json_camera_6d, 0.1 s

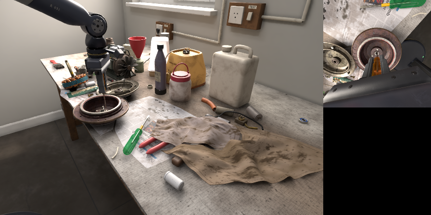R -219 -73 781, 0 87 50, -5 49 -87, 19. Base. Camera 461, 0 -87 -49
{"arm": {"position": [-0.219, -0.073, 0.781], "rotation": [0.999, 0.024, -0.040, -0.047, 0.495, -0.868], "gripper": 0.019}, "base": [0.000, 0.000, 0.000]}

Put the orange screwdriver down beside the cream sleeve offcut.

{"arm": {"position": [-0.219, -0.088, 0.772], "rotation": [0.860, 0.252, -0.443, -0.510, 0.427, -0.747], "gripper": 0.000}, "base": [0.000, 0.000, 0.000]}
